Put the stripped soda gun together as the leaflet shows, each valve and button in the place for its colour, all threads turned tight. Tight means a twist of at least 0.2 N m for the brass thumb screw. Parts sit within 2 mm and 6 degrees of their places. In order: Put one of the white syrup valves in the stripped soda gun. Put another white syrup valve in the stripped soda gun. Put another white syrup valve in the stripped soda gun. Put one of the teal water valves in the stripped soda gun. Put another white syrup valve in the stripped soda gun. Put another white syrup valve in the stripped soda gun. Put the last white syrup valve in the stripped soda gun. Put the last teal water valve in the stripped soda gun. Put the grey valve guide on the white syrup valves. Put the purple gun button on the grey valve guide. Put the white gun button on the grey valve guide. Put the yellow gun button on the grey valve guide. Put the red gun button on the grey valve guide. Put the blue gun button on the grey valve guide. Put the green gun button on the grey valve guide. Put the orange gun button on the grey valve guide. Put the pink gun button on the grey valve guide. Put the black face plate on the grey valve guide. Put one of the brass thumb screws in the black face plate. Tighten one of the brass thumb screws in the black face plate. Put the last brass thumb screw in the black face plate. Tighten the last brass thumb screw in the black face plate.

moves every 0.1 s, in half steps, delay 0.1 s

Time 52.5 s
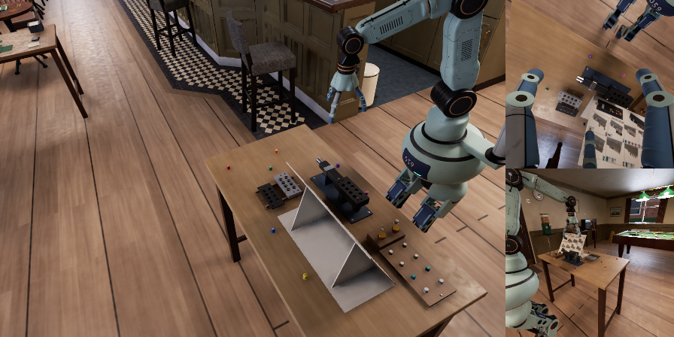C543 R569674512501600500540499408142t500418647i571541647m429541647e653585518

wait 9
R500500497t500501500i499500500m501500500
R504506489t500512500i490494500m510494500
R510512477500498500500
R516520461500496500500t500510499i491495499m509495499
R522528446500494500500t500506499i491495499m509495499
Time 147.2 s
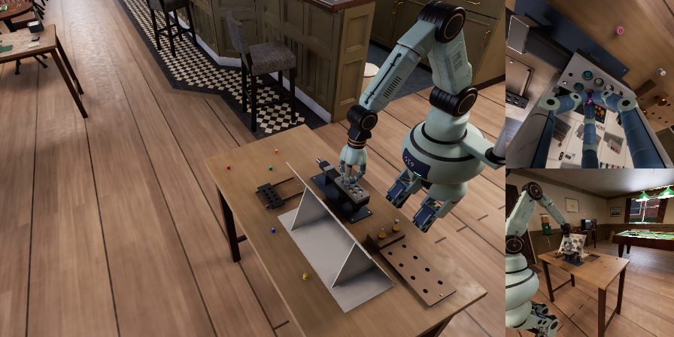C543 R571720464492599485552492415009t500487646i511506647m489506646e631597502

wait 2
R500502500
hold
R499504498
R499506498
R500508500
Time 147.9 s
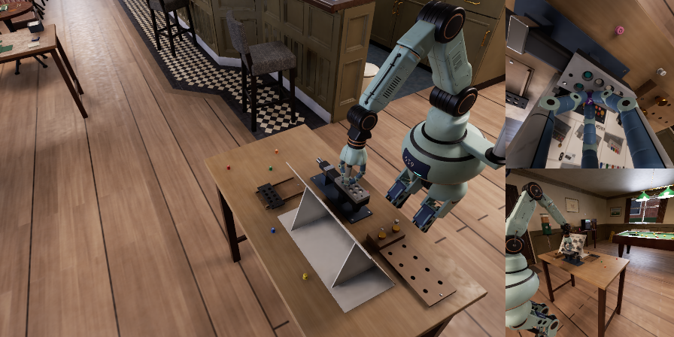C543 R571721464492599485552492415009t500487646i511506647m489506646e631597502

hold
R501504502
hold
R501502502
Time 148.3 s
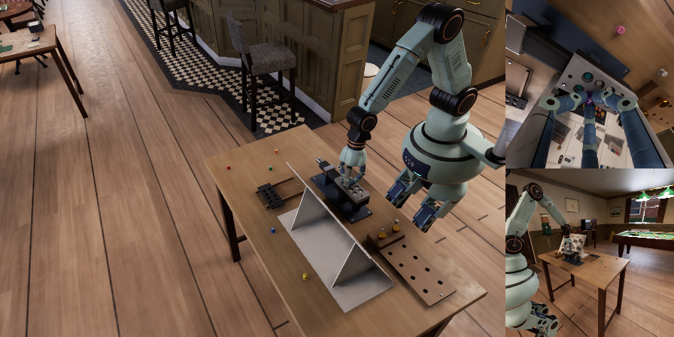C543 R571722464492599485552492415009t500487646i511506647m489506646e630597502

R502502503
R501502502
hold
hold
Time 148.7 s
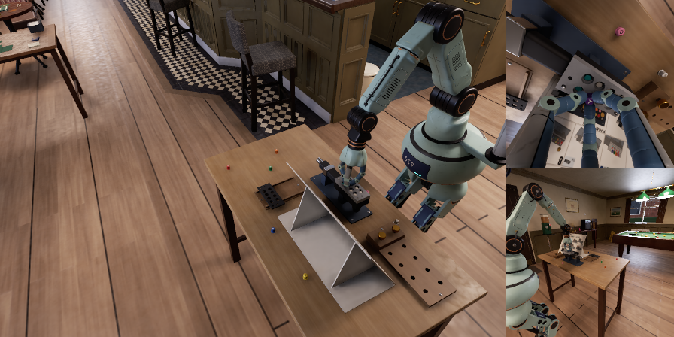C543 R572722464492599485552492415009t500487646i511506647m489506646e630597502

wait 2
Rt500503498i496497498m503498498
Rt500501500i499500500m501500500
Rt500498500i502501500m498501500
Rt500496500i504502500m496502500
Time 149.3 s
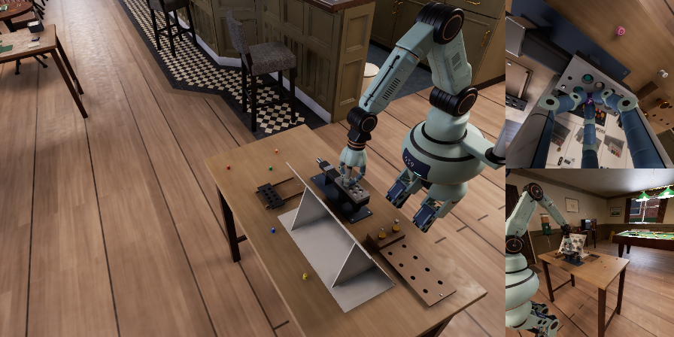C543 R572722464492599485552492415011t500486647i511507647m489507647e630597502

hold
Ri503502500
Ri502501500
Rm499501500
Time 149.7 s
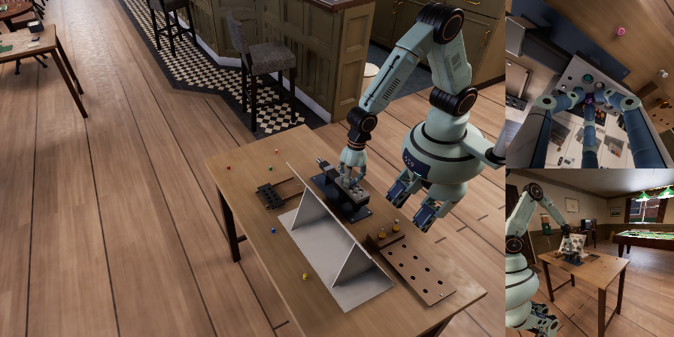C543 R572722464492599485552492415019t500483646i515509647m485508646e630597502

hold
hold
R501488502
R504474502
R516464498500510500500
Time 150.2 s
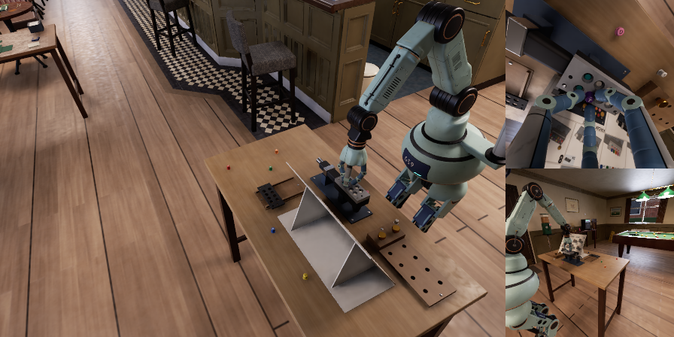C543 R572720464492599485552492415020t500483646i516509647m484509646e632596503

R529464488502522499500
R544480475503532498500
R552496463504538495500
R556504458504542495500
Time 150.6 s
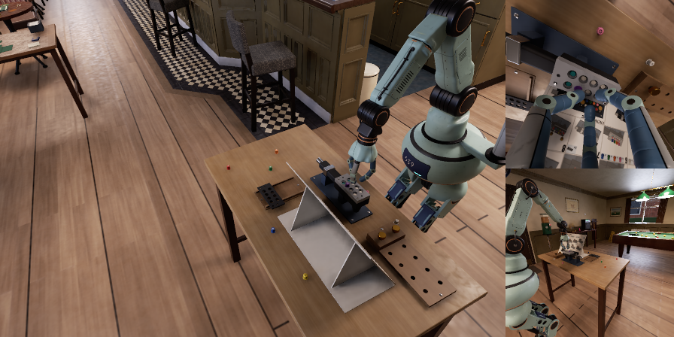C543 R581715460490599489532493406020t500483646i516509647m484509646e639593502

R557506460504544495500
R557506460504544495500
R557506460502544493500
R556506461501542494500
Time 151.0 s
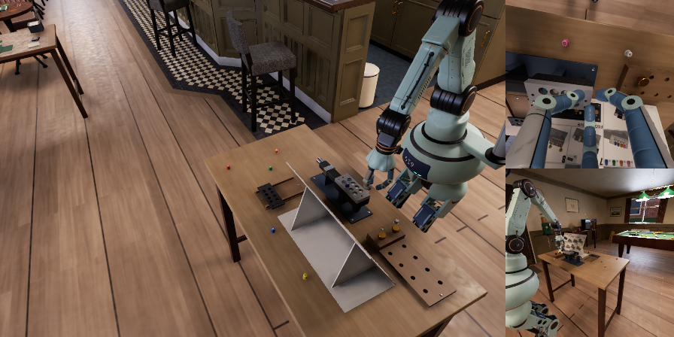C543 R593716451491599495500495400020t500483646i516509647m484509646e642592498

R557510460501544494500
R554516462501544494500
R551524462500544493500
R545536466500542493500
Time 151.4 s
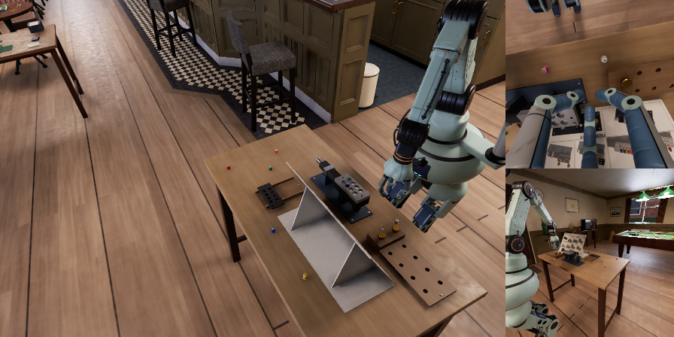C543 R605720443494600499467497406020t500483646i516509647m484509646e644594493

R538548471500542493500
R527554480500542493500
R519558486498540494500
R510552493496532495500
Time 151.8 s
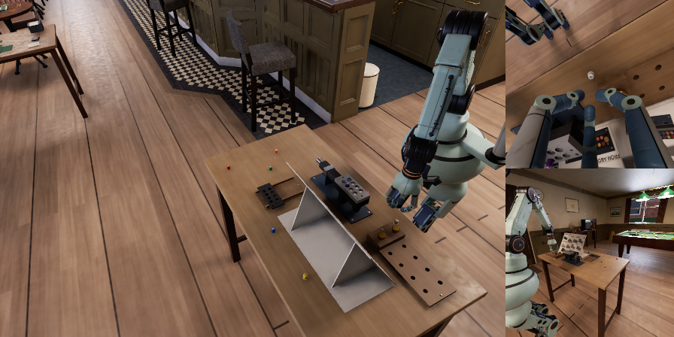C543 R612731438498600500440499420020t500483646i516509647m484509646e640599484

R504544499499524496500
R500530500499514498500
R500518500500506500500
R501508502500502500500
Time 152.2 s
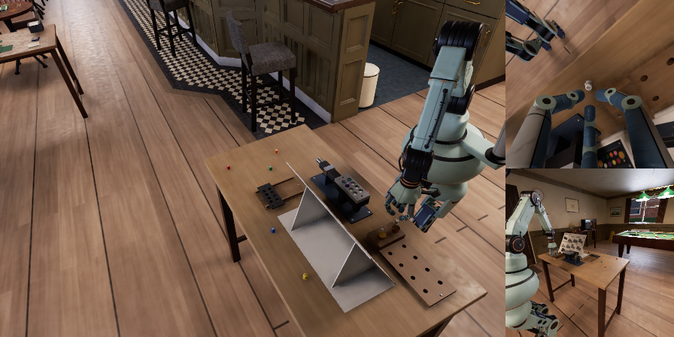C543 R612738438500600500430500428020t500483646i516509647m484509646e637603480

hold
hold
R502514499t500497500i502501499m498501500
R504528499
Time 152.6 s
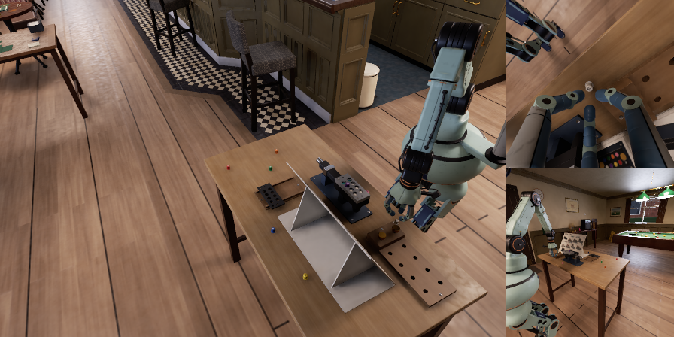C543 R612740438500600500430500428021t500482646i516510647m484509646e637604479

R503534500
R503536500i501500500
R500528500
R500518500
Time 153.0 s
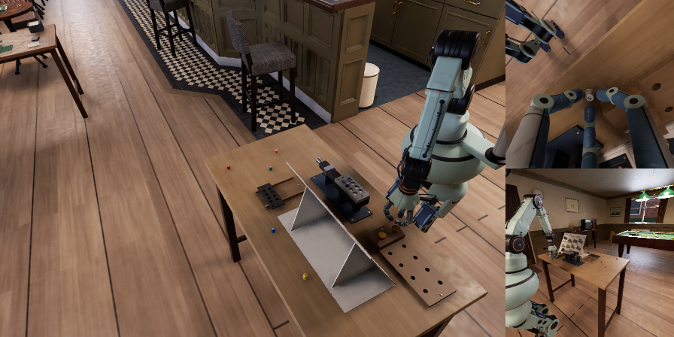C543 R613747438500600500430500428024t500480646i518510646m483510646e634608475

R500508500
hold
hold
Rt500504500i497498500m504498500
hold
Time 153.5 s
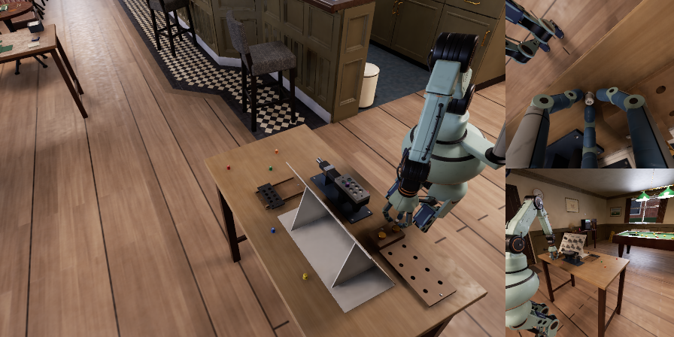C543 R613748438500600500430500428023t500481646i517510646m483510647e634608475

Rt500504500i497498500m504498500
Rt500504500i496498500m504497500
Rt500504500m504497500
Rt500504500i496498500m504497500
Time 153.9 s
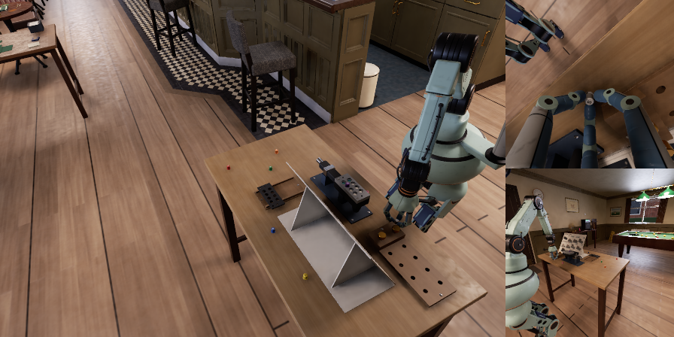C543 R613748438500600500430500428012t500486646i513507646m488507647e634608475

Rt500502500i496498500m502499500
Rt500502499i497498499m504498498
Rt500505497i493496496m508496495
Rt500506497i493496495m508495495
R500498500
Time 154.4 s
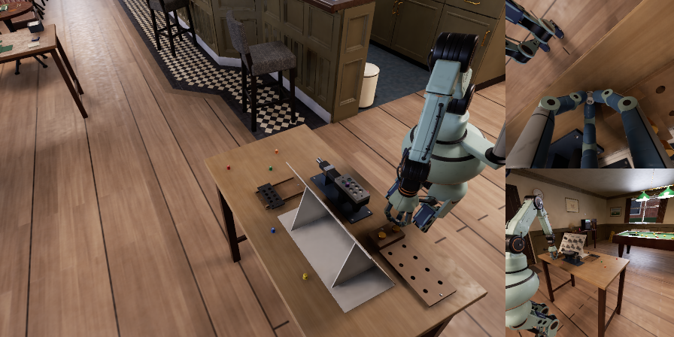C543 R613748438500600500430500428009t500487646i512506646m490506646e634608475

R500488500m507496496
R501472502500498500500
R498454504500492500500
R494440509500486503500
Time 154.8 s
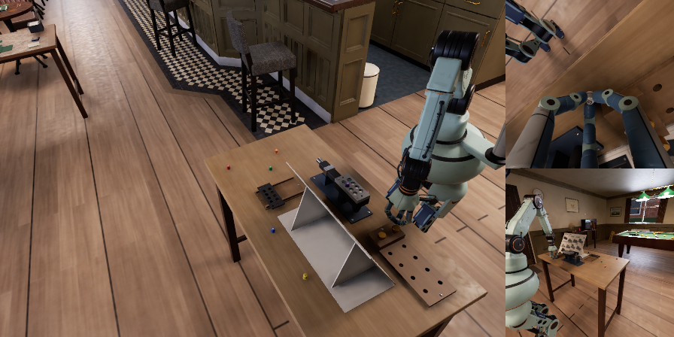C543 R613744438500600500431500427009t500487646i512507646m490506646e636605478

R486432525501476504500
R481432542502468506500t500506497m508496496
R474436552502466506500i492495496
R469440556502466506500t500507496i491495495m509495494
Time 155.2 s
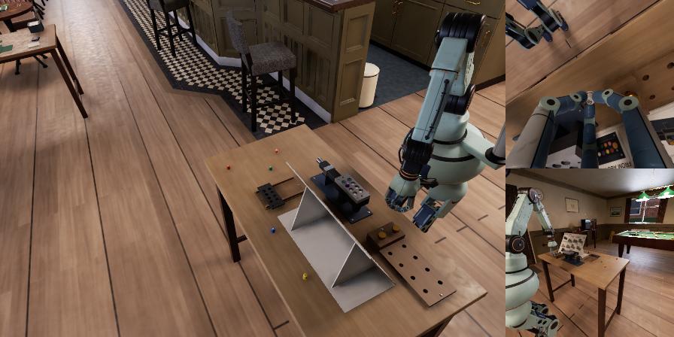C543 R610729445496600499447498415009t500487646i512507646m490506646e642596490

R466442558502464506500t500508496m510494494
R462448556499466506500i491494495
R450454553499466506500
R440462550500466507500
